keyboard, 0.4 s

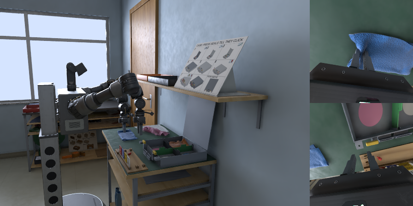R -100 470 1495, 0 100 0, 35 0 -94, 34. L -262 582 1890, 4 100 -9, 36 -9 -93, 12. Base. Camera 1381, 0 17 99, 100 -1 0

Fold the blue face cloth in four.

L> d2 r14 s3 i1 x2
